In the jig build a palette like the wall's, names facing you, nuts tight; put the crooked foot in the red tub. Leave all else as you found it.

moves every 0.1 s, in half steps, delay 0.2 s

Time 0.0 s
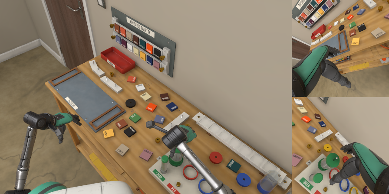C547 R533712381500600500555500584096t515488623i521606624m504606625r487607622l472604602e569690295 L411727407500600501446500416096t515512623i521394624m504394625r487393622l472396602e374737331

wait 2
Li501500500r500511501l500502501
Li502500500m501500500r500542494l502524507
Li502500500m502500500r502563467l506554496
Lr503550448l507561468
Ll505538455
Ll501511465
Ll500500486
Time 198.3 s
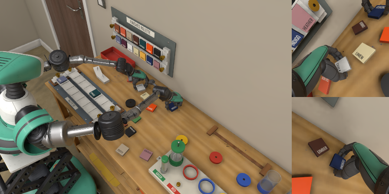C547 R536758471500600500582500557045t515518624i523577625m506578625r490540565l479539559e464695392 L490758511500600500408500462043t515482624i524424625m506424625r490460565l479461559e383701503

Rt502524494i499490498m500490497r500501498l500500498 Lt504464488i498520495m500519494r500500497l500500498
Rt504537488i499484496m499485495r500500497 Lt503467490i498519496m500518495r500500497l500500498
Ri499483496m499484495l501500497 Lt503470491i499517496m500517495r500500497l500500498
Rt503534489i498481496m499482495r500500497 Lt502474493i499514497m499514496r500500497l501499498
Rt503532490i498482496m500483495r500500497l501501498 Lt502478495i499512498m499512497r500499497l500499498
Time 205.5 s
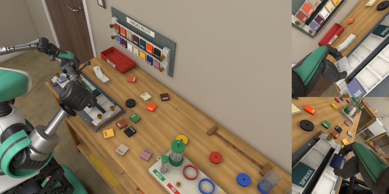C547 R421741465501600500569499427042t515519624i523575625m506575625r490543556l478542551e429667409 L386734526500600500411500454042t515482624i524425625m506425625r490457556l478458551e280699511

R498526500e502510506
R502516500500500502500
hold
hold
hold
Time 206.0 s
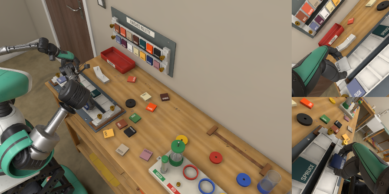C547 R420746465500600500567500426042t515519624i523575625m506575625r490543556l478542551e429670411 L386733526500600500411500454042t515482624i524425625m506425625r490457556l478458551e280699511

R500500498
hold
R498502502502498496500
R496506504502498492500
R496510502
R498510500
R500508500
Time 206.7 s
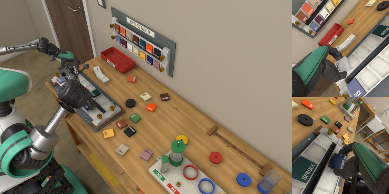C547 R419747466503600501568498426042t515519624i523575625m506575625r490543556l478542551e428670412 L386733526500600500411500454042t515482624i524425625m506425625r490457556l478458551e280699511

R500506500t502516497i499492499m500492498
R500506500t500506499i500497499m500497499
Rt500499500i500501500m500501500
R500506500t500498500i500501500m500501500
Rt500498500i500501500m500501500
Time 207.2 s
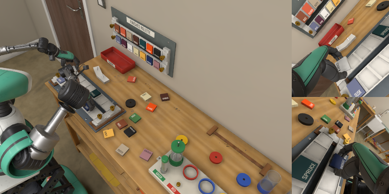C547 R419748466503600501568499426043t515518624i523577625m507577625r490543556l478542551e428670412 L386733526500600500411500454042t515482624i524425625m506425625r490457556l478458551e280699511

Rt500497500i500502500m500502500
Rt500493500i500505500m500505500r500499501l500499501
Rt500492501i500504500m500506500r500499502
Rt500492501i500502500r500498506l501498505
Rt500492501m500504500r500499504l501499504
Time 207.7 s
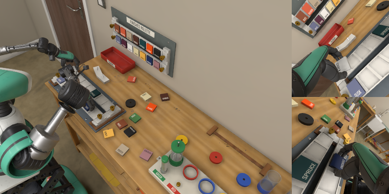C547 R419748466503600501568499426050t515516624i523582625m507581625r490542557l478541552e428670412 L386733526500600500411500454042t515482624i524425625m506425625r490457556l478458551e280699511

R498506500i500499500m500499500r500499507
R498506500t500493500m500498500l501499503
R498504500498500504500t500492500r500499503
R500498498498500506500t500496500r500500502l500499502
Rt500501500i500499500l500500502
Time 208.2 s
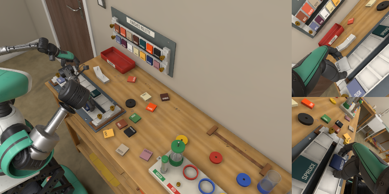C547 R419749466502600501568499426058t515509624i523581625m507583625r490540565l479539557e428671412 L386734526500600500411500454042t515482624i524425625m506425625r490457556l478458551e280699511

Rt501510500i500496500m500496500r499500500l500501501
Rt501518498i500493499m500493499r500500497l500501498
Rt501525496i499489499m499489498r500500497l501500497
R498500500t502531492i499484497m499484496r500500497l501500497
Rr500500497l501501498
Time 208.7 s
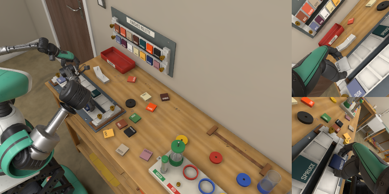C547 R419748466500600501568501426043t515519624i523577625m506577624r490540564l479539557e429671411 L386733526500600500411500454042t515482624i524425625m506425625r490457556l478458551e280699511

Rt503533490i499480496m500483496l500500498
Rt503534489i498479496m500482496r500500497l500500498
Rt503535488l500500498
Rt503533490i498482496m499485496r500501497l500501498
Rt502529492i499484497m499487497
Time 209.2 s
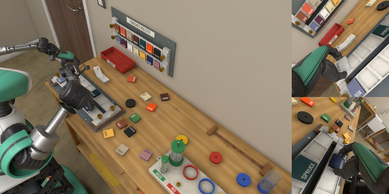C547 R419748465500600501568500426041t516519624i524575625m507575625r490540560l479540553e429671411 L386733526500600500411500454042t515482624i524425625m506425625r490457556l478458551e280699511

Rt502525494i499486497m499489497r500501498l500501499
Rt501521495i499488498m500491498r499501498l500501499
Rt501517496i499490498m500493498
R500494500t501515497i499491499m500494499r500501499l500501499
R500484502i499492499r500501499
R500480504t501519496i499490498m500493498
